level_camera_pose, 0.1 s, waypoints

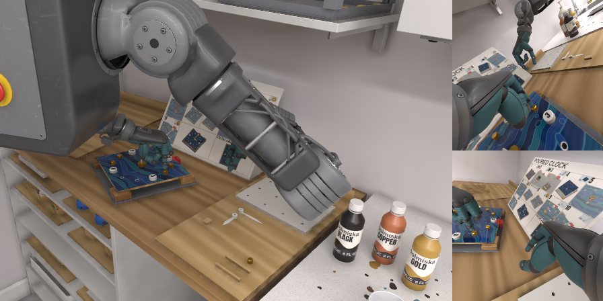R 46 539 994, -38 92 -7, -14 1 99, 13, tips 15 27 125, 15 67 126, 7 43 74, -10 40 66. L -149 562 1003, 32 95 8, -93 33 -19, 0, tips 21 -44 80, 18 -47 124, 7 -44 74, -10 -40 66. Base. Camera 1522, 3 45 89, 100 -6 0
R511635498462592493486501599013t500500500i500500500m500500500r500500500 L463640501532595508407533481000t500500500i500500500m500500500r500500500 B500500500

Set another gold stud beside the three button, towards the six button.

R521635498470595494476499597013t500499500 L463640501531595508407532481000i499500500r500500501
